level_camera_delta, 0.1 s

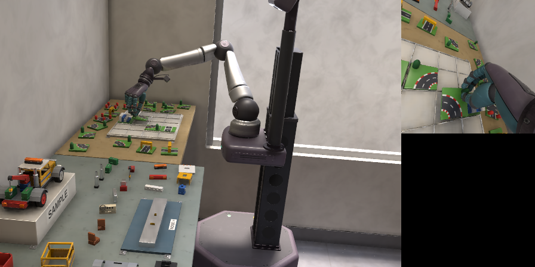R -257 558 1761, -9 99 -11, -50 -14 -85, 7, tips 15 35 124, 24 56 125, 6 58 125, -10 41 60, -22 40 54. Base. Camera 623, 2 34 94, 100 -6 0

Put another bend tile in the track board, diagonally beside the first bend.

R500515500500500500493t500505499i499498500m500499500r500500500l501500501 B500500500
